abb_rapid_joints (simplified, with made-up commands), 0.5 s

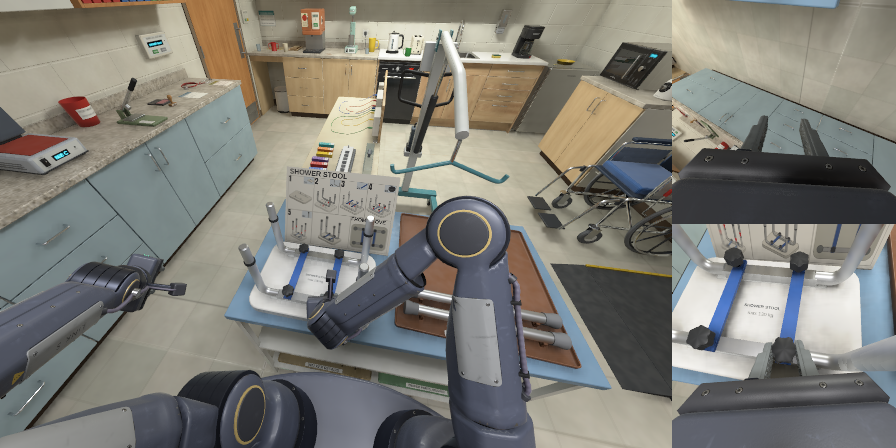R joints -32 56 27 123 70 -58 132, 368 93 83, 63 14 -76, 22 -98 0, 31. L joints 7 -21 -37 130 115 -22 -89, 271 518 220, 45 45 -77, -88 7 -47, 45. Torso joints 511. Base. Camera 51 16 727, 69 12 -71, 18 -98 0
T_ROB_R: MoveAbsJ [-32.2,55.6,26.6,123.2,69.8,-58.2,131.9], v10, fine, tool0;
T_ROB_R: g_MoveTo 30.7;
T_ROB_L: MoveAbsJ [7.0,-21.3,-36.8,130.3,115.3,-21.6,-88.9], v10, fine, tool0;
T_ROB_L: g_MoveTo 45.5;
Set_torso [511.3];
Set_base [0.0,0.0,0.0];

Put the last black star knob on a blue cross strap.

T_ROB_R: MoveAbsJ [-32.3,57.2,26.0,123.0,68.4,-58.5,133.2], v20, fine, tool0;
T_ROB_R: g_MoveTo 44.6;
Set_base [0.0,-0.2,0.0];
